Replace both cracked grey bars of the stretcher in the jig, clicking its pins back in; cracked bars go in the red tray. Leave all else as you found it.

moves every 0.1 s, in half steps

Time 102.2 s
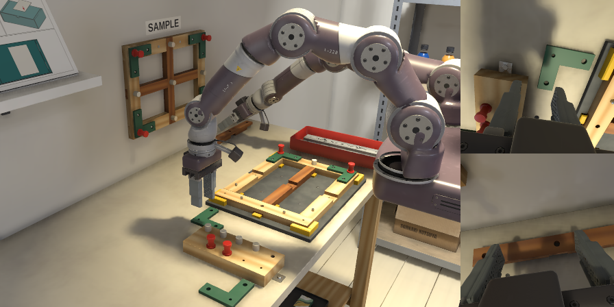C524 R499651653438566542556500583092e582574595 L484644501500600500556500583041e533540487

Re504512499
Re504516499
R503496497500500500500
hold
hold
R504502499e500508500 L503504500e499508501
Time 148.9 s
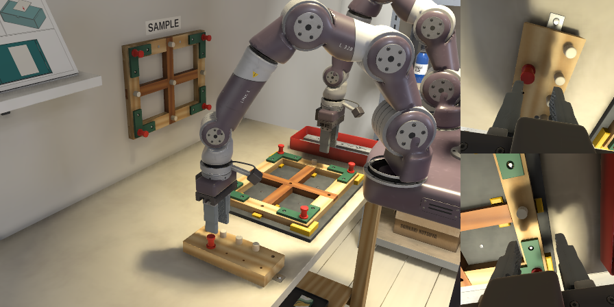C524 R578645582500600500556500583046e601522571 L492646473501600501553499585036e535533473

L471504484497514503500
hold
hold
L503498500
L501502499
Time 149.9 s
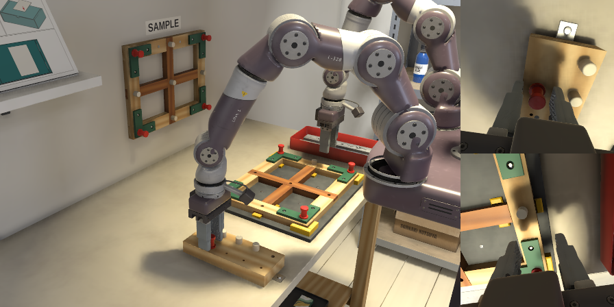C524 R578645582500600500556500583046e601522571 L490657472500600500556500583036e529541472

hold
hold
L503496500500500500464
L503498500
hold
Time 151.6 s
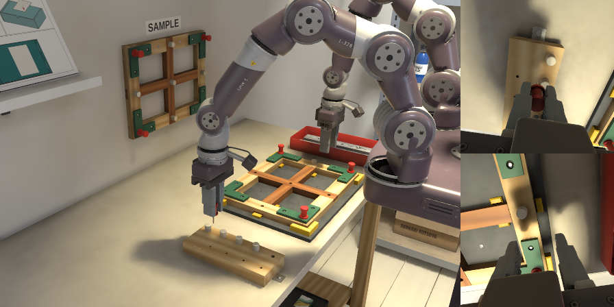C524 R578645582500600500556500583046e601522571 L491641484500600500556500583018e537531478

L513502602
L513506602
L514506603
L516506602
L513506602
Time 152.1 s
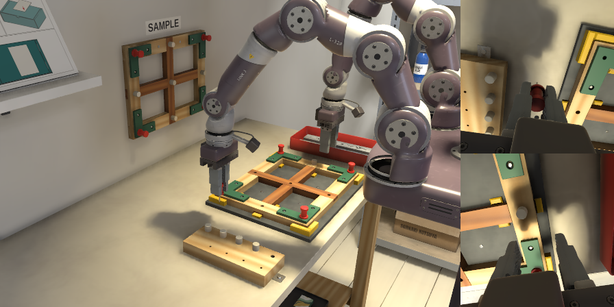C524 R578645582500600500556500583046e601522571 L494642510500600500556500583018e538533493

L513508602
L513506599
L512504584
L509504564
L505502537
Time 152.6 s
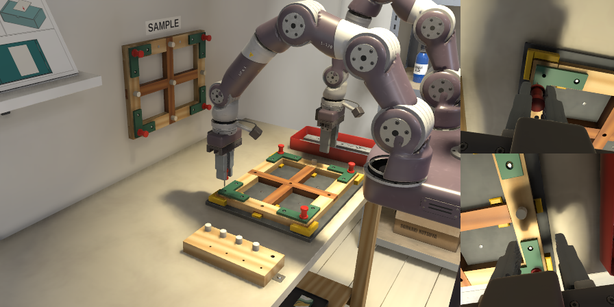C524 R578645582500600500556500583046e601522571 L497643534500600500556500583018e539538505

L504500513500500500500
hold
hold
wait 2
L500498497
hold
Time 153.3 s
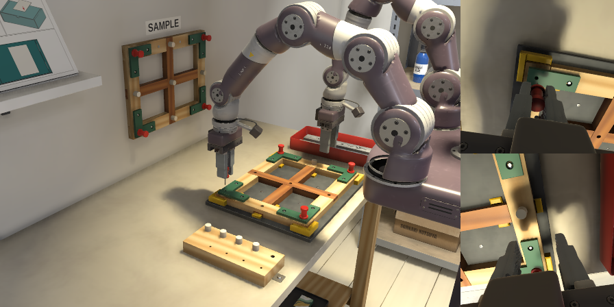C524 R578645582500600500556500583046e601522571 L497644535500600500556500583018e539539507

hold
hold
L503506497
L503516497
L503524497
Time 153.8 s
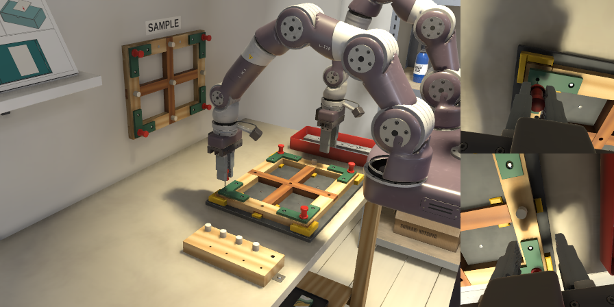C524 R578645582500600500556500583046e601522571 L497646535500600500556500583018e538540507

L503526500
L503526500
L501524499
L501514499
L501508499
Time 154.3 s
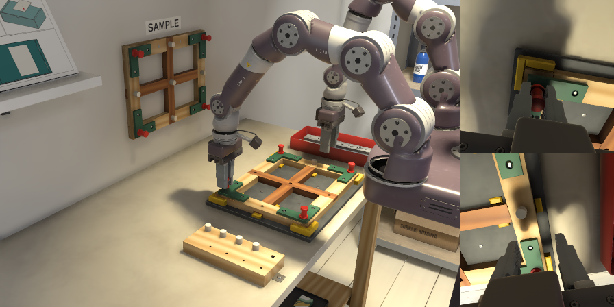C524 R578645582500600500556500583046e601522571 L498651535500600500556500583018e537543508

hold
hold
L501510499
L501520499
L501526499
L501532499
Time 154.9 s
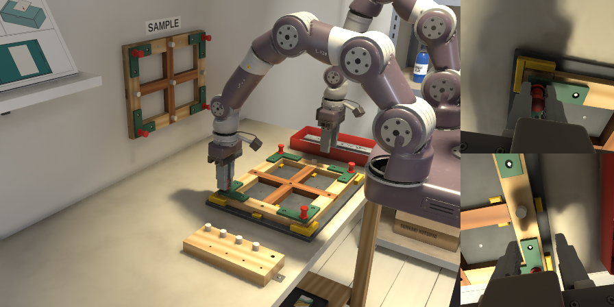C524 R578645582500600500556500583046e601522571 L498653535500600500556500583018e536545508

L501526499
hold
hold
L501504499
L501492499
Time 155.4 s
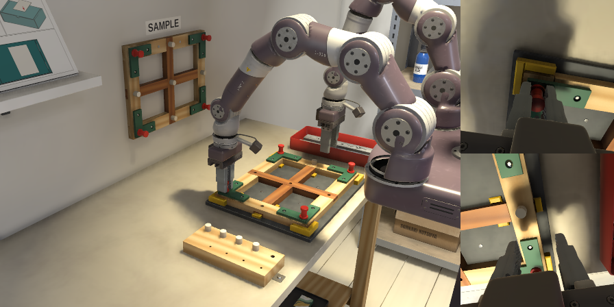C524 R578645582500600500556500583046e601522571 L498654535500600500556500583018e536546509

L501490499
hold
hold
hold
L501494499
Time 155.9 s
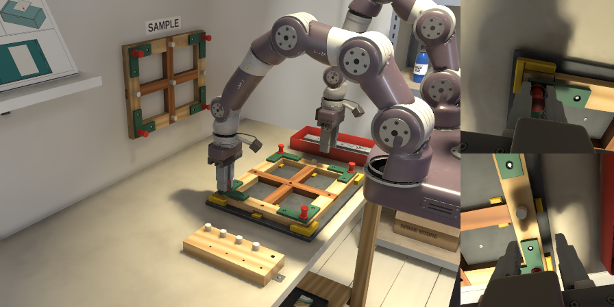C524 R578645582500600500556500583046e601522571 L497653535500600500556500583018e536545508

L501492499
hold
hold
hold
L501502499
L501510499500500500518
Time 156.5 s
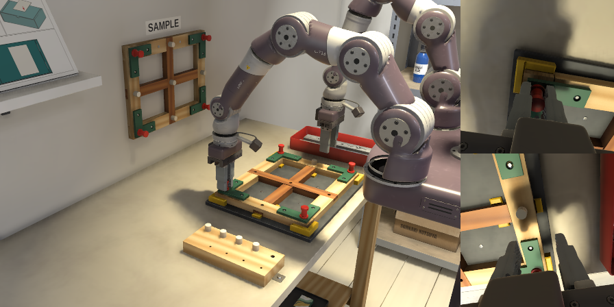C524 R578645582500600500556500583046e601522571 L497653535500600500556500583018e536545508

hold
L503502497
hold
L503496500
L503480500
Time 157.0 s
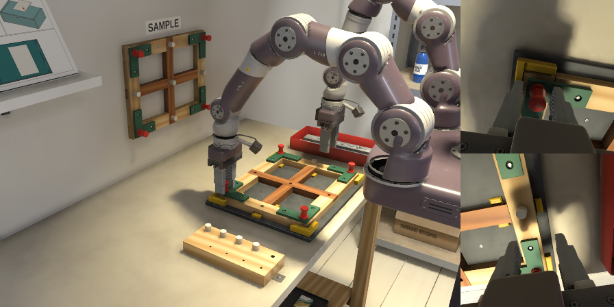C524 R578645582500600500556500583046e601522571 L498654535500600500556500583036e536545509

L501460499
L501448496
L499444490500500500494
L493454467
L488468439
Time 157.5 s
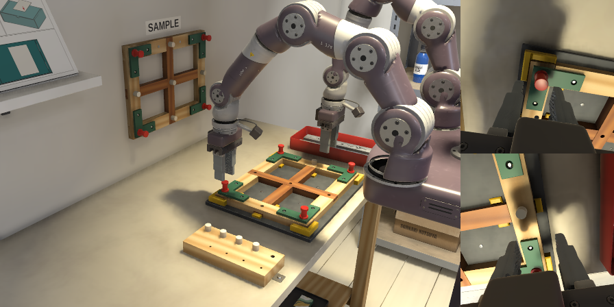C524 R578645582500600499556500583046e601522571 L497643532499600500556500583036e539537504

L484492415
L481510404
L479520401
L480522399
L479520398
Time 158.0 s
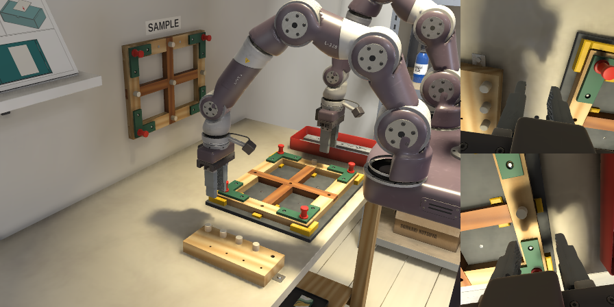C524 R578645582500600499556500583046e601522571 L491645508500600501556499583030e535536492

L480520399
L484516415
L490514435
L495508463
hold
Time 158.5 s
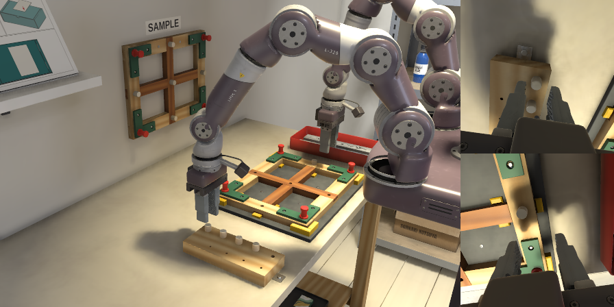C524 R578645582500600500556500583046e601522571 L487649489500600500556500583030e531538481

hold
L501498501500500500500
hold
hold
L503514500
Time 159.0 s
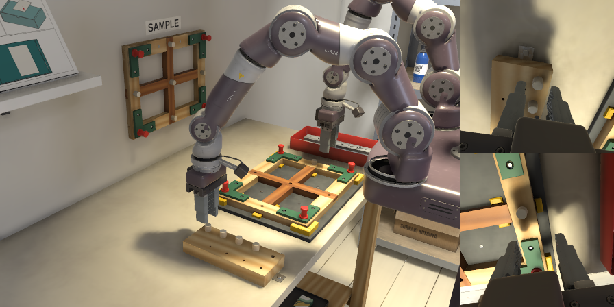C524 R578645582500600500556500583046e601522571 L487649488500600500556500583030e531538481

L504530501
L504536501
L503532500
L504518499
L503504500
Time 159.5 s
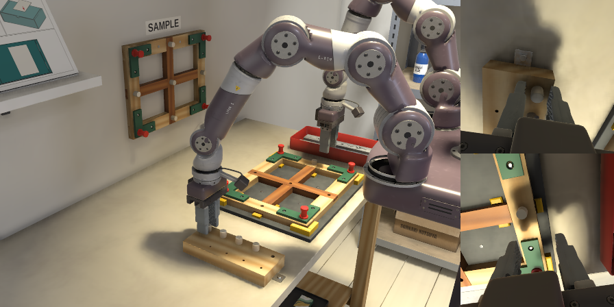C524 R578645582500600500556500583046e601522571 L487657489500600500556500583030e528543482

L503498500
L503498500500500500470
hold
hold
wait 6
L503498503
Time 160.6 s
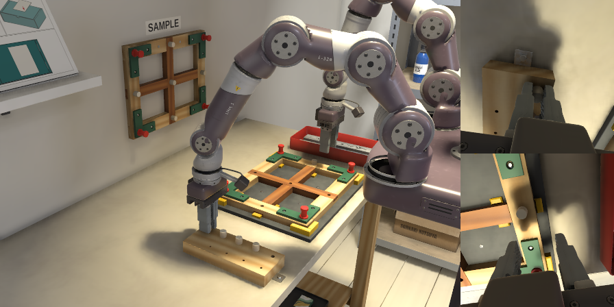C524 R578645582500600500556500583046e601522571 L488657489500600500556500583014e528543482

hold
L503498500
hold
L503494500
L503476500
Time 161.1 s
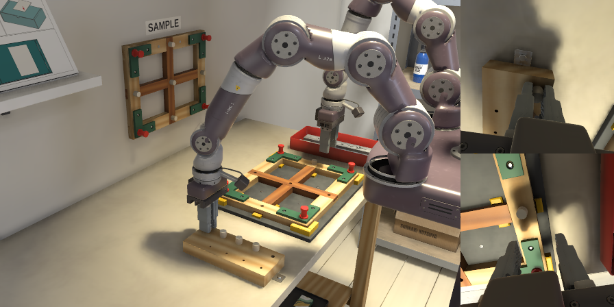C524 R578645582500600500556500583046e601522571 L488657489500600500556500583014e528543482

L501456501
L504444504
L507442513
L515450536
L526464561
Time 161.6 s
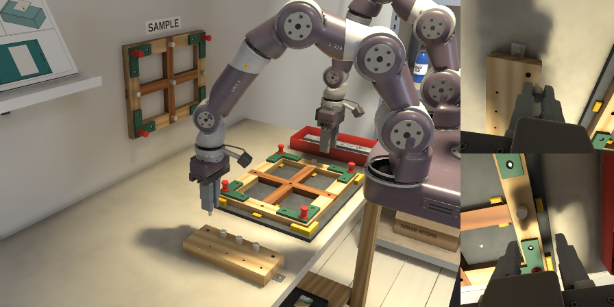C524 R578645582500600500556500583046e601522571 L490643494500600500556500583014e534535483

L537484584
L541498597
L543506601
L543508601
L544510602
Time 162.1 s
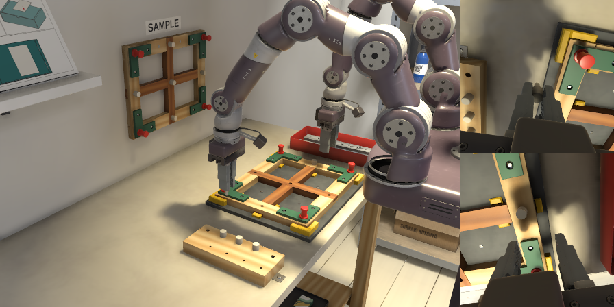C524 R578645582500600500556500583046e601522571 L500643519500600500556500583014e540533497

L544510602
L543508601
L544508600
L543508601501500501500
L544508602
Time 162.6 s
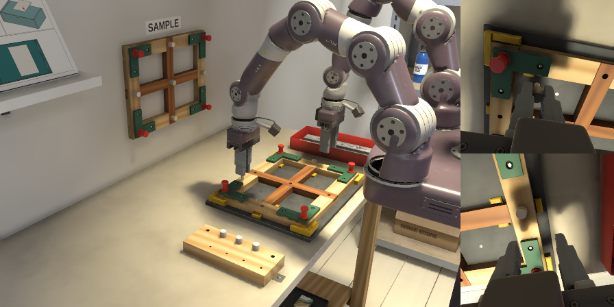C524 R578645582500600500556500583046e601522571 L511646546500600499556501583014e545537512

L543508601
L540508598
L534508584
L527506565
L516504537
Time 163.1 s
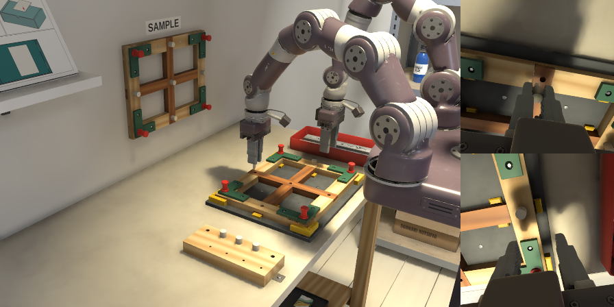C524 R578645582500600500556500583046e601522571 L520648567500600499556501583014e550544525

hold
hold
L500498497
hold
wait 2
L500498497
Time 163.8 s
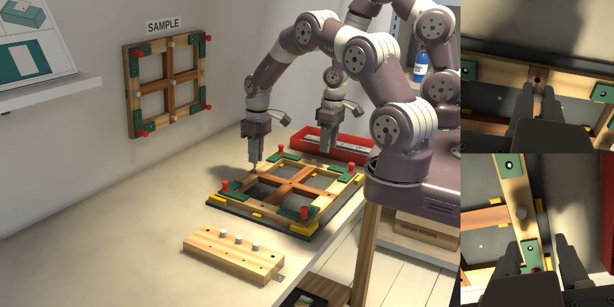C524 R578645582500600499556500583046e601522571 L520648568500600500556500583014e551545525

hold
hold
hold
L503506497
L504512499
L504522499
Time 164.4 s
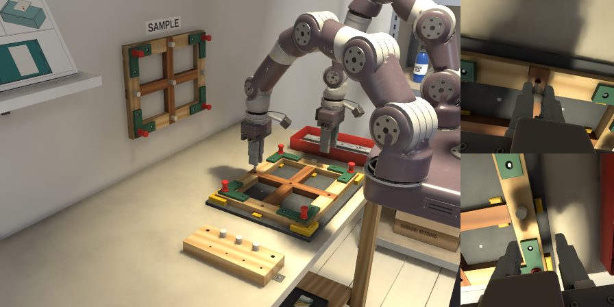C524 R578645582500600500556500583046e601522571 L520650568500600500556500583014e551546526

L504528499
L501530499
L501526499
L500516497
L501506499
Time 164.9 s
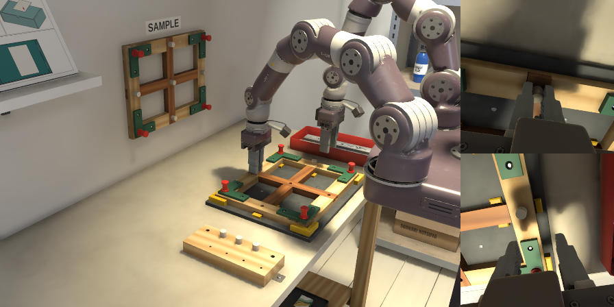C524 R578645582500600499556500583046e601522571 L520656568500600500556500583014e549550528

hold
hold
L501500499500500500516
hold
hold
hold
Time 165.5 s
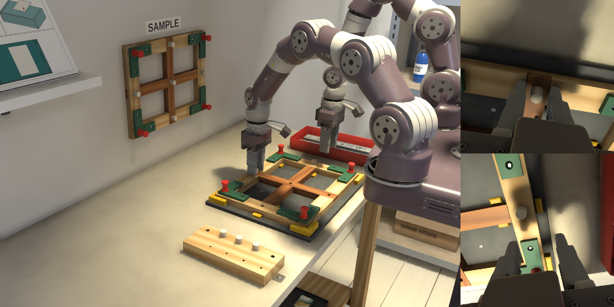C524 R578645582500600499556500583046e601522571 L520656568500600500556500583030e549550528

L500486497
L501466496
L500450486
L496444467
L491456442
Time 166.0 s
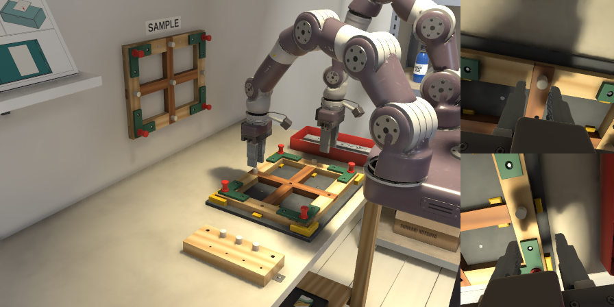C524 R578645582500600499556500583046e601522571 L520648565500600500556500583030e551543524

L487478415
L486494397
L486502391
L484504389
L484504389
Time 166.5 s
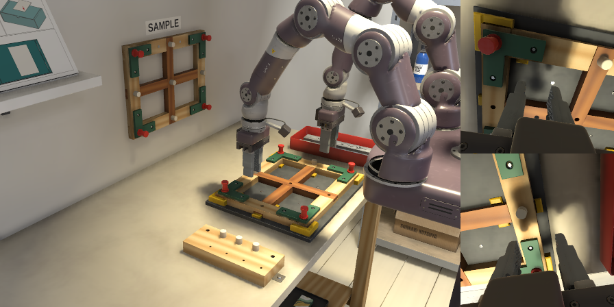C524 R578645582500600499556500583046e601522571 L516646540500600501556499583030e548534510

L483504388
L484504389
L486504391499500499500
L484504389
L484504389
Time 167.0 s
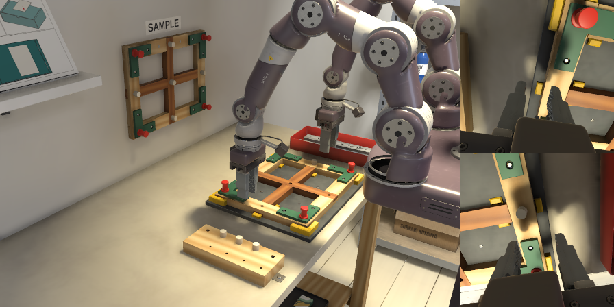C524 R578645582500600499556500583046e601522571 L511647511500600501556499583030e544531494

L484504389
L484504389
L484504389
L486504399
L488504416
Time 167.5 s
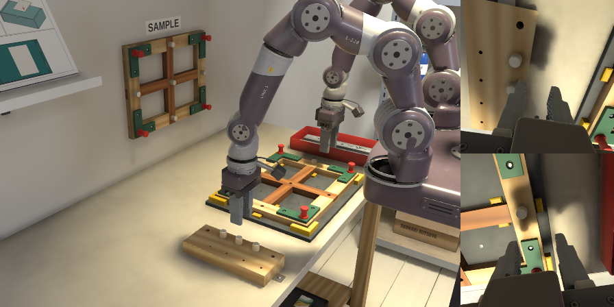C524 R578645582500600500556500583046e601522571 L507648483500600501556499583030e540530478

L492502443
L498500472
hold
hold
hold
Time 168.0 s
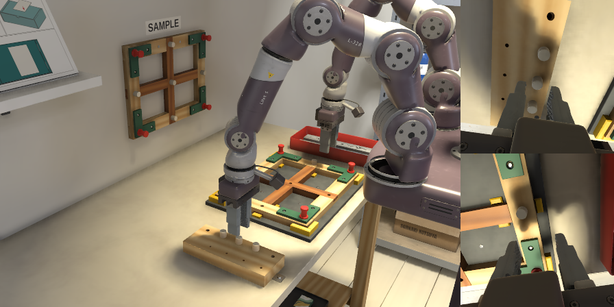C524 R578645582500600500556500583046e601522571 L506649476500600500556500583030e540531474

hold
L503514500
L503530500
L503538500
L500532500
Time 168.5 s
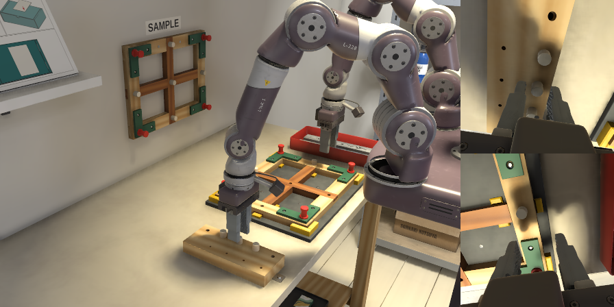C524 R578645582500600500556500583046e601522571 L506654476500600500556500583030e537535475

L503520500
hold
hold
L503498500501500501470
hold
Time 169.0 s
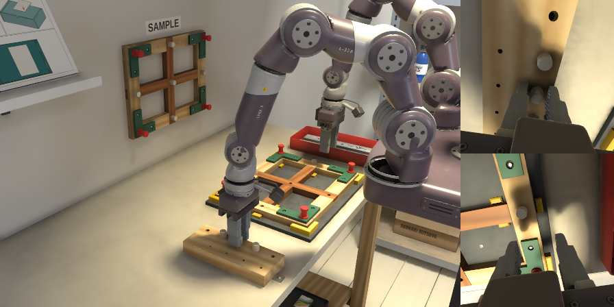C524 R578645582500600500556500583046e601522571 L506657476500600500556500583015e535537474

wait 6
L503498500
hold
hold
L503476500
L503456500
L504444501
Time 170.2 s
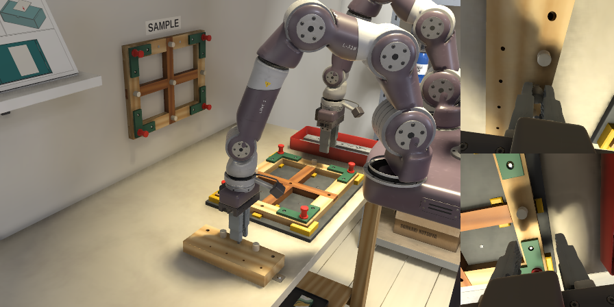C524 R577645582500600500556500583046e601522571 L506654476500600501556500583014e538533474

L506442506
L512444524
L525454546499500499500
L539474571
L548496590
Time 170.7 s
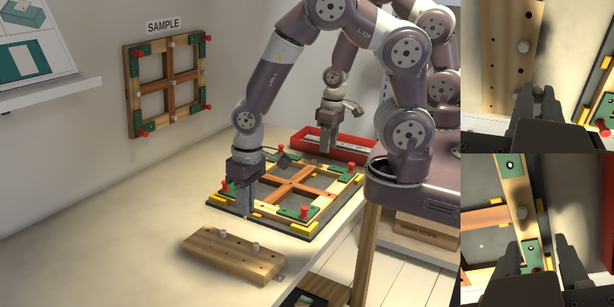C524 R578645582500600500556500583046e601522571 L511641485500600499556501583014e547524479

L552508600
L554510601
L555512600
L555512600
L555512600
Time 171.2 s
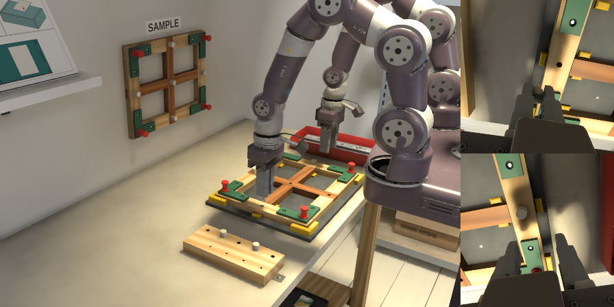C524 R578645582500600500556500583046e601522571 L524643511500600499556501583014e553525494

L554510601
L552510600
L554512601
L554512601
L554512598
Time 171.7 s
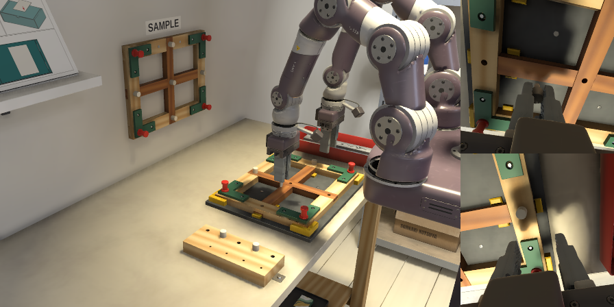C524 R578645582500600500556500583046e601522571 L537646537500600499556501583014e559529510

L547510585
L537508567
L521504538
hold
hold
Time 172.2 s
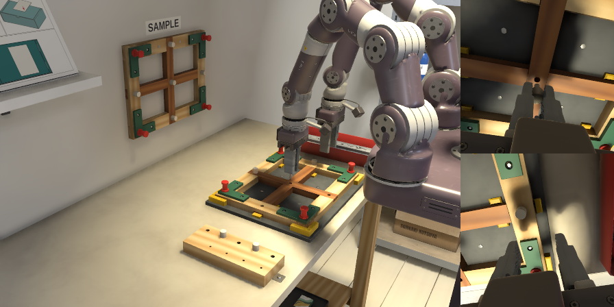C524 R578645582500600499556500583046e601522571 L545648551500600500556500583014e563532518

hold
hold
L503506500
L503514500
L501524499
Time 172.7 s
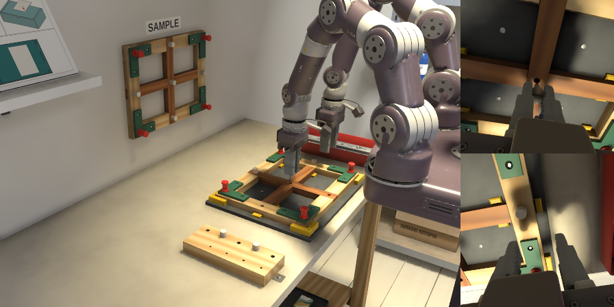C524 R578645582500600500556500583046e601522571 L545650551500600500556500583014e563534519

L501528499
L501530499
L501528499
hold
L501504499
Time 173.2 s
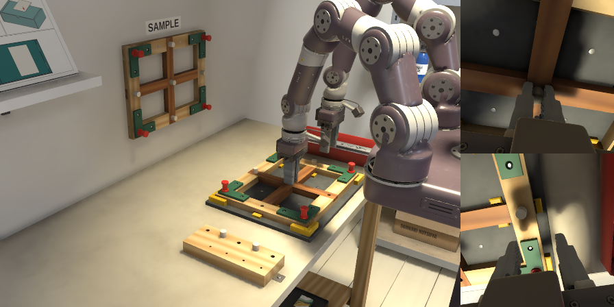C524 R578645582500600500556500583046e601522571 L545656551501600500556500583014e561538522

hold
hold
L501500499499500501516
hold
L501500499500500500500
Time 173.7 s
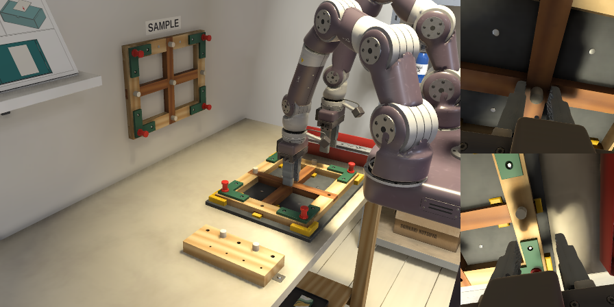C524 R578645582500600499556500583046e601522571 L545657551500600500556500583030e562539522

hold
L500488497
L500468497
L496452490
L492446474
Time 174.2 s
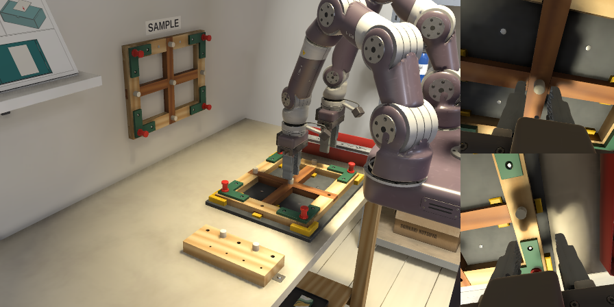C524 R578645582500600499556500583046e601522571 L545650550500600500556500583030e563534519

L484456452
L475476426
L470494409
L466502402
L466504399
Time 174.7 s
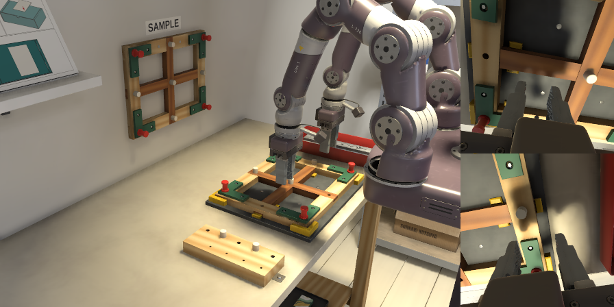C524 R578645582500600499556500583046e601522571 L537646530500600501556499583030e559527507

L466504399
L465504401
L466504399
L467504401
L466504399
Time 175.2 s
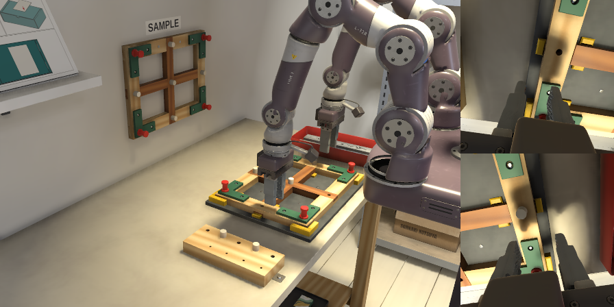C524 R578645582500600499556500583046e601522571 L528647504500600501556499583030e552526493

L466504399
L465504401499500501500
L466506402
L465506401
L469504410
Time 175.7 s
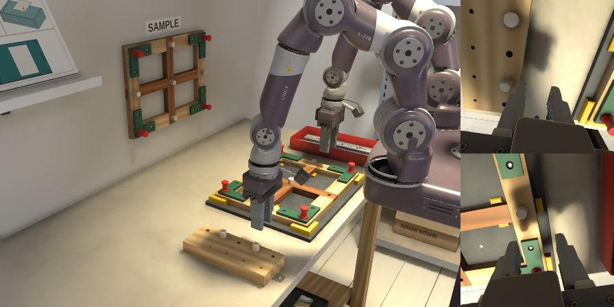C524 R578645582500600499556500583046e601522571 L518649478500600501556499583030e546527477

L474502425
L484502449
L493500476
hold
hold
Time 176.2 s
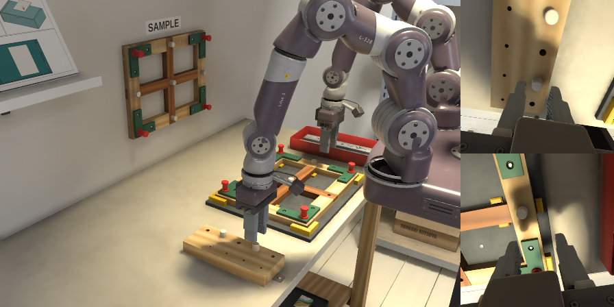C524 R578645582500600500556500583046e601522571 L515649470500600500556500583030e544528471

L504514499
L506530497
L506538497
L501532499500502500500
L503518500
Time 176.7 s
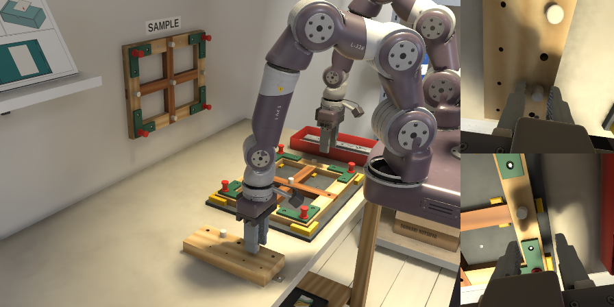C524 R578645582500600500556500583046e601522571 L515657469500600500557500582030e539533470

L503506500500500500500
L503498500
L503496500500500500470
hold
hold
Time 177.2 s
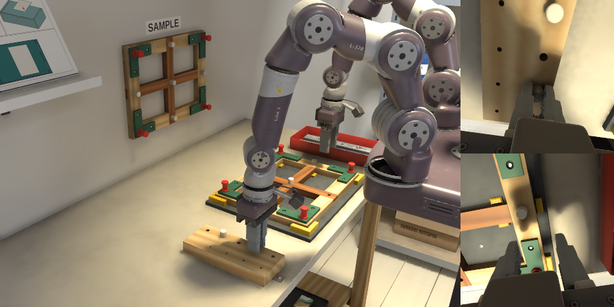C524 R578645582500600500556500583046e601522571 L516657469500600500557500582014e539534470

hold
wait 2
L500478500
L500458500
L503446500
L506444503500498500500
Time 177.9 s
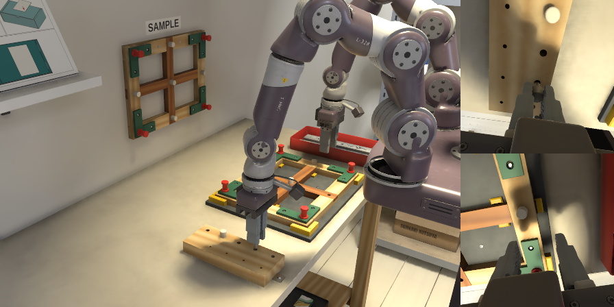C524 R578645582500600500556500583046e601522571 L515650469500600500557500582014e543529470

L515444516500494500500
L528448531500488500500e555466519
L545464551500480500500
L561484569501472499500
L570496580501470499500
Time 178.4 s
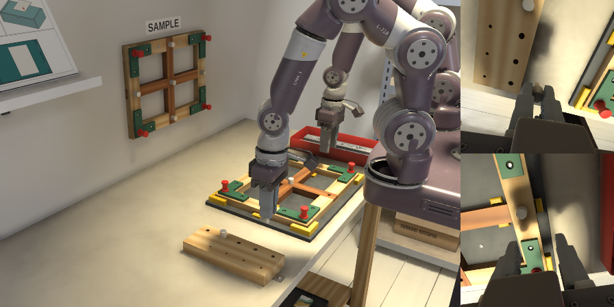C524 R578645582500600500556500583046e602523570 L524640479499600499545501589014e556521476

L571500584501468499500
L572502583501468499500
L572502583501468499500
Re501500499 L571502582503468500500e525494546
L571502582503468500500e525496546
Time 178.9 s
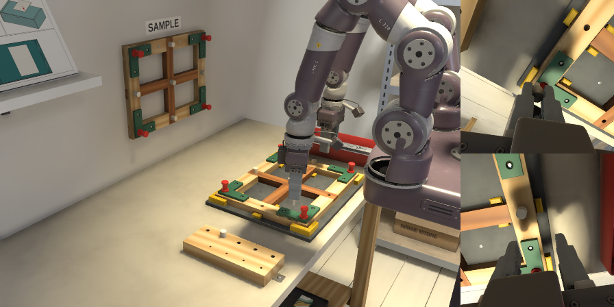C524 R578645582500600500556500583046e602523570 L542640501499600499518502598014e565518488

L572502583504466499500e531500546
L572502583503468497500e532504544
L572502583501468499500e533506546
L570502583501468499500e533510546
L568508581504468499500e532514550
